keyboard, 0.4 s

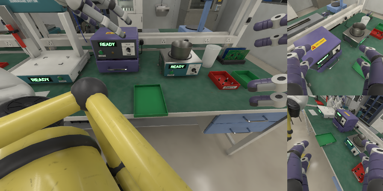R 319 135 277, -67 51 54, 45 -30 84, 202, tips 29 -117 235, 29 116 235, -29 116 235, -29 -116 235. L -163 106 595, 46 64 62, 76 8 -65, 188, tips 29 106 235, 29 -107 235, -29 -107 235, -29 107 235. Camera 1231, 0 70 71, 100 0 0

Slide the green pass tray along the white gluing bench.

L> d22 s22 k3 q5 x9 thumb 0 -8 1 index 0 12 2 middle 0 12 2 ring 0 -12 2
